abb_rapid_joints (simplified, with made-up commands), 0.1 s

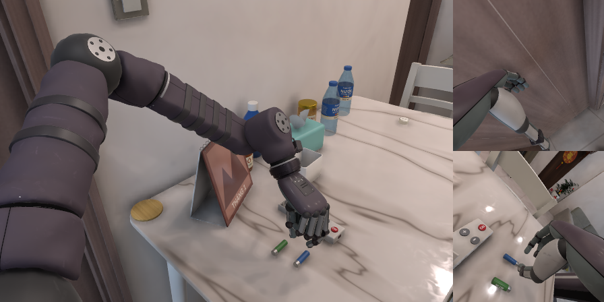R joints 16 54 -69 97 8 53 98, 157 -678 73, -3 15 -99, -98 -19 0, 12, tips 15 22 140, 15 62 141, 7 35 80, -9 32 71, -22 32 62. L joints -19 18 19 109 119 -48 -111, 489 -34 293, 0 0 -100, -100 0 0, 114, tips 15 24 137, 21 -109 141, 4 -109 141, -13 -110 136, -28 -111 118. Torso joints 495. Camera -197 -266 610, 72 -47 -51, -57 -82 -5
T_ROB_R: MoveAbsJ [15.7,53.6,-68.6,96.6,8.3,53.4,97.9], v10, fine, tool0;
T_ROB_R: g_MoveTo 11.8;
T_ROB_R: Set_thumb [14.7,21.7,139.6];
T_ROB_R: Set_index [14.9,61.9,140.8];
T_ROB_R: Set_middle [6.7,35.1,80.2];
T_ROB_R: Set_ring [-8.9,32.2,70.5];
T_ROB_R: Set_little [-22.0,31.8,62.3];
T_ROB_L: MoveAbsJ [-18.7,17.9,18.8,109.2,119.4,-48.3,-110.8], v10, fine, tool0;
T_ROB_L: g_MoveTo 114.2;
T_ROB_L: Set_thumb [15.0,24.4,137.4];
T_ROB_L: Set_index [21.1,-109.2,140.6];
T_ROB_L: Set_middle [4.0,-109.3,140.5];
T_ROB_L: Set_ring [-12.6,-110.0,135.9];
T_ROB_L: Set_little [-28.1,-111.1,118.1];
Set_torso [494.6];

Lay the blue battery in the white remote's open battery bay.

T_ROB_R: MoveAbsJ [16.7,54.5,-67.8,96.4,8.9,52.9,98.4], v80, fine, tool0;
T_ROB_R: g_MoveTo 12.0;
T_ROB_R: Set_thumb [14.5,21.8,139.5];
T_ROB_R: Set_index [14.8,62.1,140.9];
T_ROB_R: Set_middle [6.6,35.1,80.4];
T_ROB_R: Set_ring [-8.9,32.2,70.6];
T_ROB_R: Set_little [-22.0,31.8,62.4];
